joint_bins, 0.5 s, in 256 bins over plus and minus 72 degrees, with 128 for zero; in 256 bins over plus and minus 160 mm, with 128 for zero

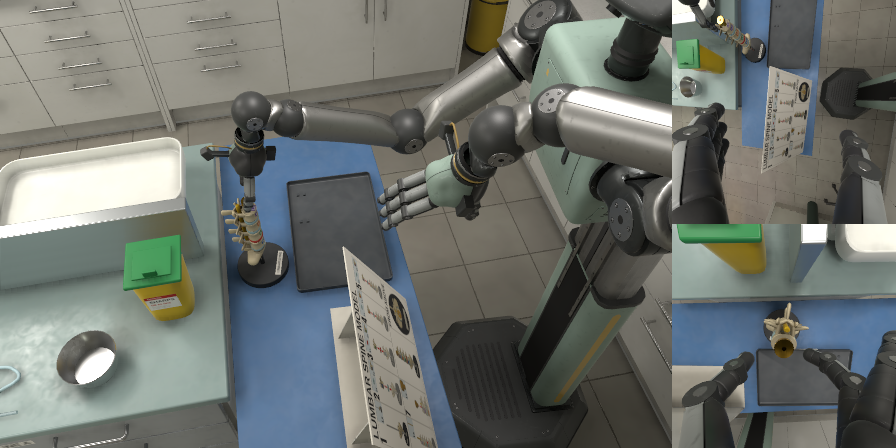R joints 50 -5 -7 69 -2 -108 93, 732 -145 314, 21 -2 -98, 12 -99 5, 57, tips 0 -44 145, 23 103 129, 0 30 147, -23 103 129. L joints 1 143 34 138 -33 38 -172, 393 147 541, 25 -26 -93, -97 -4 -25, 126, tips 0 76 145, 23 -74 147, 0 -74 147, -23 -74 147. Torso joints 933. Base. Camera 571 718 1274, -3 -61 -79, -99 10 -4

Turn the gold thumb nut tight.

144 126 134 96 129 125 123 79 128 132 127 128 128 128 128 126 127 128 128 128 128 128 128 128 128 128 128 255 128 128 128 128 128 128 128 128 128 128 128 128 128 128 128 128
